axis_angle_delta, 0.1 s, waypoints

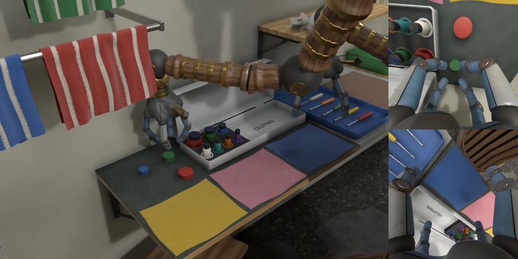R 402 -64 950, 0 0 -100, 0 100 0, 195, tips 0 -110 179, 109 0 179, 0 109 179, -109 0 179. L 652 382 869, 4 -9 -99, -76 64 -9, 48, tips 0 34 179, 34 0 179, 0 -34 179, -34 0 179. Base. Camera -261 929 1541, 70 -50 -52, -60 -80 -5

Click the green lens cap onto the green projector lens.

right position: 0.0 0.0 0.0
left position: 1.0 0.4 -1.8; rotation: 0.81 -0.58 0.08 0.7; gripper: 4.8; thumb: 0.0 0.0 0.0; index: 0.0 0.0 0.0; middle: 0.0 0.0 0.0; ring: 0.0 0.0 0.0
base: 0.0 0.0 0.0
